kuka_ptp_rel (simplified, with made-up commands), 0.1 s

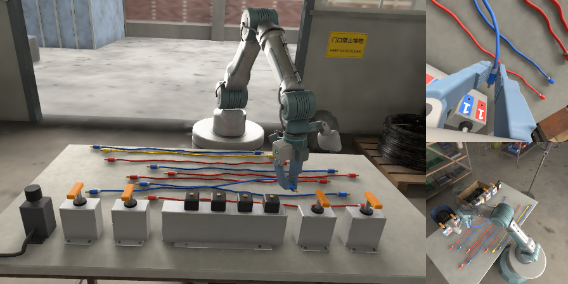R joints -13 34 89 6 58 -15, 602 152 881, -4 8 -100, -42 90 9, 13. Torso joints 62. Base. Camera 1417 -108 1369, -91 2 -40, 1 100 4

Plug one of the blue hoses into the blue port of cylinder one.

PTP_REL {A1 -0.42, A2 0.79, A3 -1.59, A4 -0.78, A5 0.51, A6 4.94}
GRIP(0.0)
